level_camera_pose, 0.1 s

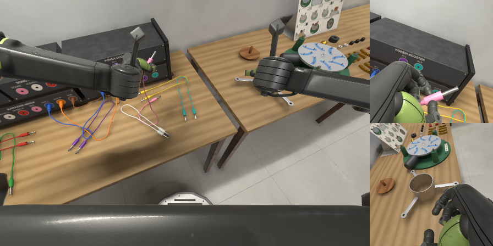R 243 371 431, -23 67 71, 97 17 16, 14, tips 17 27 106, 17 68 108, 6 44 74, -10 40 66, -22 39 59. L -122 362 463, 48 60 64, 80 0 -60, 0, tips 19 -35 106, 19 -56 108, 6 -45 62, -10 -43 55, -22 -42 51. Base. Head 0 58. Camera 640, 0 85 52, 100 0 0
R561593358477567571597517516014t500500500i500500500m500500500r500500500l500500500 L469590366548560564580500440000t500500500i500500500m500500500r500500500l500500500 B500500500 E500500

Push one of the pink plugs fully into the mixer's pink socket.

Rl500500499 L468575365551553567580500439000t503472477i508531472
